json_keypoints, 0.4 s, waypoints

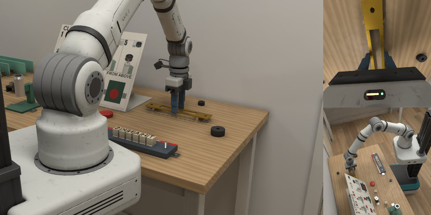R 634 223 28, 0 0 -100, 97 26 0, 41. Base. Camera -341 -649 513, 67 66 -35, 70 -71 2
{"arm": {"points": [633.6, 223.5, 147.7, 604.0, 215.3, 27.7, 663.3, 231.4, 27.7]}, "base": [0.0, 0.0, 0.000]}

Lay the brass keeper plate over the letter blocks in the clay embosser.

{"arm": {"points": [632.5, 222.6, 154.4, 607.9, 215.8, 34.4, 657.7, 229.2, 34.5]}}
